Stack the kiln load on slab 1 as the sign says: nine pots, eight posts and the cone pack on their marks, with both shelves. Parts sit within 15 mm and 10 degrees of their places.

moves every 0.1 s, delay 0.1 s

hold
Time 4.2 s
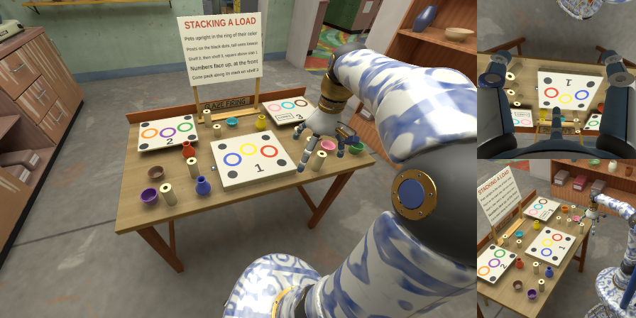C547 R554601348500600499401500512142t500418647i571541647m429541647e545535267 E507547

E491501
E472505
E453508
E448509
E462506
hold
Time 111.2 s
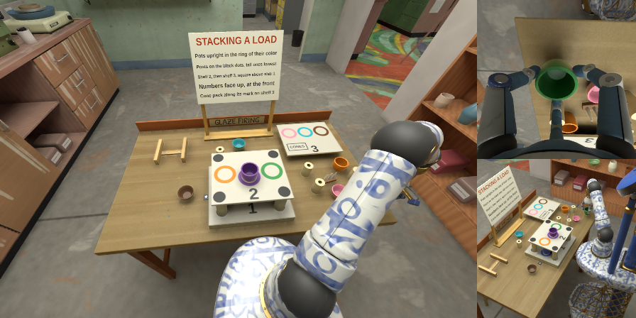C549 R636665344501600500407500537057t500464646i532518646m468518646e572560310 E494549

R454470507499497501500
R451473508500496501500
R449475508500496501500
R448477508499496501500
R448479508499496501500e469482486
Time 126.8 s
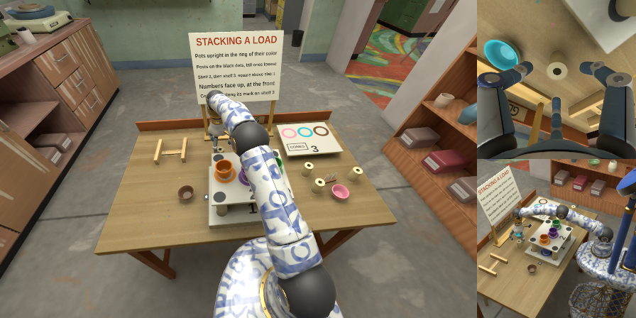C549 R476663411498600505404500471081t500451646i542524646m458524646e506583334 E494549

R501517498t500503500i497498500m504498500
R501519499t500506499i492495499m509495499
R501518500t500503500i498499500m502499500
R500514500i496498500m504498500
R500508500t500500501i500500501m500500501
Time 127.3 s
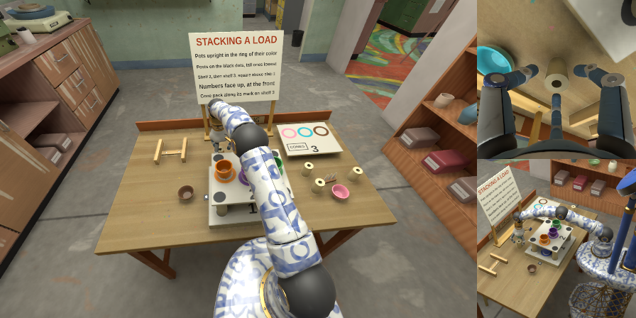C549 R476672411498600505404500471062t500461646i534520646m466519646e506586335 E494549

R500504500t500504499i494496499m507496499
Rt500502500i499499500m501500500
Rt500504499i496498499m504497499
Rt500500501i502501501m498501501
hold
Rt500501501i499500501m501499501
Rt500507500i493496500m507496500
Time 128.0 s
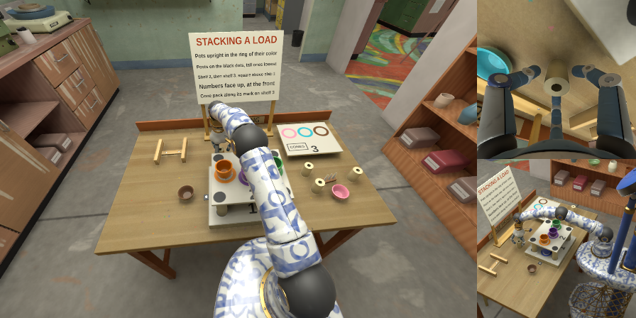C549 R476673411498600505404500471057t500463647i532518646m469518647e505586335 E494549

Rt500512500i490494500m511494500
Rt500512500i490494500m511494500
Rt500506500i496497500m504498500
Rt500503498i495497498m505497497
Rt500507496i490494495m511494494
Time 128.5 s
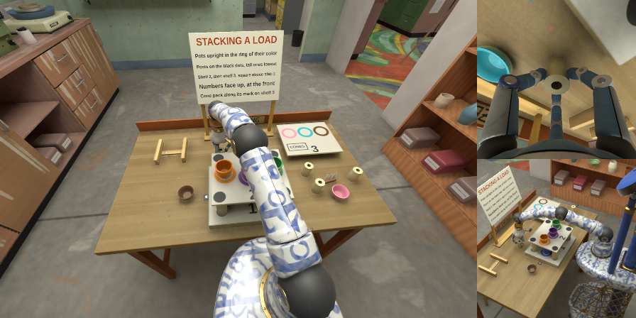C549 R476673411498600505404500471037t500474647i524513647m477513648e505586335 E494549

Rt500511495i485491493m516491492
R500498499m514492494
R500490499
R500480499i485493493
R500466499
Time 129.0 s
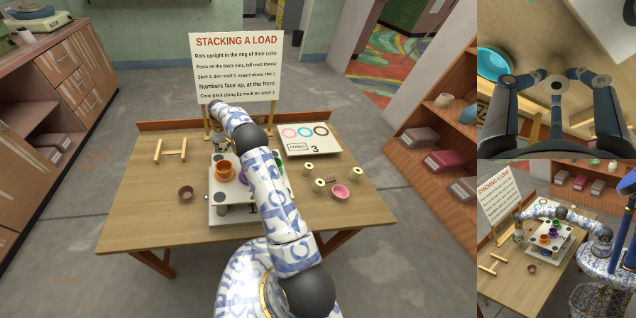C549 R476671411498600505404500471034t500474646i523512646m479512646e506585335 E494549

R501455497499500500500
R501449492
R501448487e500474485
R500448481
R501451475
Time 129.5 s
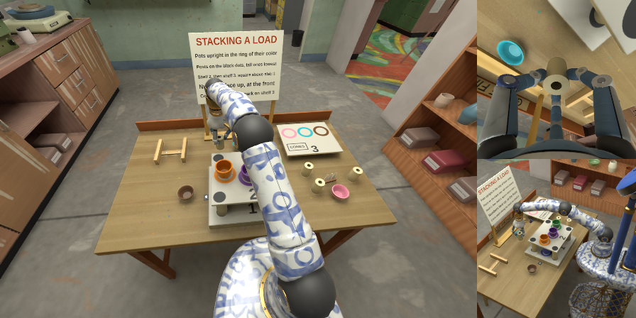C549 R476646407498600505404500471034t500474646i522513646m479511646e507574330 E494549

R502457466
R503464459499500499500
R502475453498500499500
R502486452
R502500460
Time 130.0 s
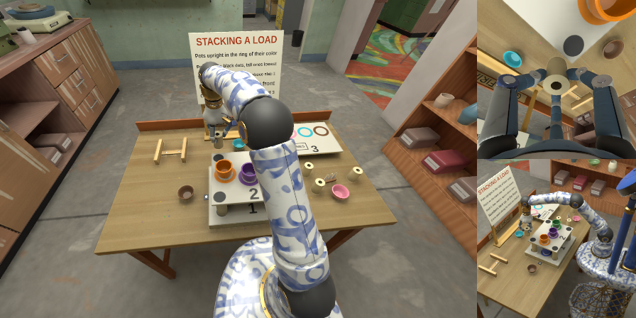C549 R477628387499600504404500471034t500474646i522513646m479511646e510554313 E494549

R502512471
R501517485
R500515495
R500511499i487492494m514494494
R500507500
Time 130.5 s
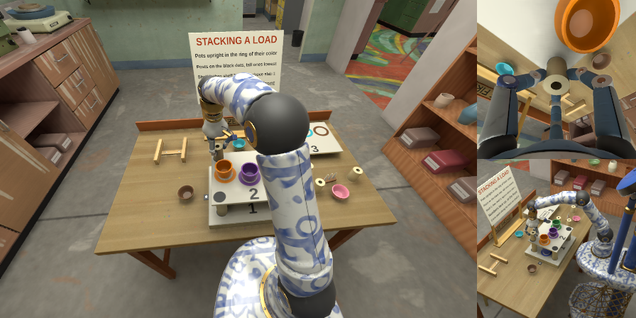C549 R478634377499600503404500471034t500474646i522513646m479511646e513547304 E494549

R500503500
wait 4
R500501500
hold
hold
Rt500508497i489494495m510495496
R500500500t500503499i496498499m503498499
Rt500499500i501500500m499500500
R500498500t500499500i501501500m499501500
R500490500t500498500i501501500m499501500
